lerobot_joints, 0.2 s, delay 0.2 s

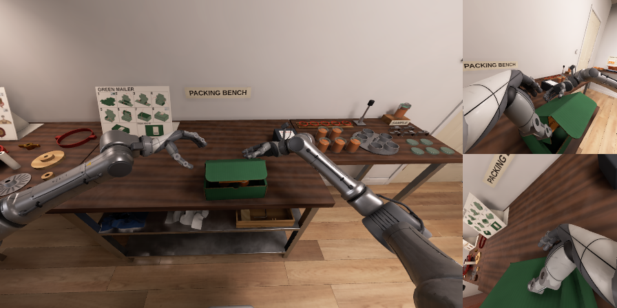R joints 38 38 -30 95 82 -57 78, 689 -86 898, -23 94 -25, 82 5 -57, 79, tips 11 4 134, 25 99 136, 6 99 135, -11 99 131. L joints 35 61 -36 127 72 -33 47, 583 110 997, -9 -73 -67, -88 38 -30, 79, tips 11 -3 134, 25 -99 135, 7 -99 136, -12 -99 132. Torso joints 679. Base. Camera 140 -1 1385, 75 -2 -66, -3 -100 0
{"right_j1.pos": 37.9, "right_j2.pos": 38.4, "right_j3.pos": -29.7, "right_j4.pos": 95.5, "right_j5.pos": 82.1, "right_j6.pos": -56.9, "right_j7.pos": 78.3, "right_grip.pos": 77, "right_thumb_x.pos": 10.9, "right_thumb_y.pos": 3.6, "right_thumb_z.pos": 134.2, "right_index_x.pos": 24.6, "right_index_y.pos": 99.3, "right_index_z.pos": 135.8, "right_middle_x.pos": 6.3, "right_middle_y.pos": 99.3, "right_middle_z.pos": 135.3, "right_ring_x.pos": -11.4, "right_ring_y.pos": 99.2, "right_ring_z.pos": 131.2, "left_j1.pos": 34.8, "left_j2.pos": 61.3, "left_j3.pos": -36.0, "left_j4.pos": 126.6, "left_j5.pos": 72.3, "left_j6.pos": -33.1, "left_j7.pos": 46.8, "left_grip.pos": 76, "left_thumb_x.pos": 10.8, "left_thumb_y.pos": -3.3, "left_thumb_z.pos": 134.0, "left_index_x.pos": 25.2, "left_index_y.pos": -98.8, "left_index_z.pos": 135.3, "left_middle_x.pos": 6.8, "left_middle_y.pos": -98.7, "left_middle_z.pos": 135.7, "left_ring_x.pos": -11.9, "left_ring_y.pos": -99.2, "left_ring_z.pos": 131.7, "t1.pos": 678.7, "forward.pos": 0.0, "left.pos": 0.0, "turn_left.pos": 0.0}

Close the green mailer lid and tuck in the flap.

{"right_j1.pos": 37.8, "right_j2.pos": 38.3, "right_j3.pos": -29.7, "right_j4.pos": 95.4, "right_j5.pos": 82.0, "right_j6.pos": -56.8, "right_j7.pos": 78.0, "right_grip.pos": 79, "right_thumb_x.pos": 10.9, "right_thumb_y.pos": 2.1, "right_thumb_z.pos": 133.2, "right_index_x.pos": 24.6, "right_index_y.pos": 98.8, "right_index_z.pos": 135.7, "right_middle_x.pos": 6.3, "right_middle_y.pos": 98.8, "right_middle_z.pos": 135.3, "right_ring_x.pos": -11.6, "right_ring_y.pos": 99.2, "right_ring_z.pos": 131.2, "left_j1.pos": 34.3, "left_j2.pos": 42.9, "left_j3.pos": -39.4, "left_j4.pos": 133.4, "left_j5.pos": 34.1, "left_j6.pos": -49.3, "left_j7.pos": 64.1, "left_grip.pos": 77, "left_thumb_x.pos": 10.6, "left_thumb_y.pos": -2.9, "left_thumb_z.pos": 133.9, "left_index_x.pos": 25.2, "left_index_y.pos": -99.2, "left_index_z.pos": 135.3, "left_middle_x.pos": 6.7, "left_middle_y.pos": -99.1, "left_middle_z.pos": 135.7, "left_ring_x.pos": -11.9, "left_ring_y.pos": -99.5, "left_ring_z.pos": 131.6, "t1.pos": 679.9, "forward.pos": -0.1, "left.pos": 0.0, "turn_left.pos": 0.0}
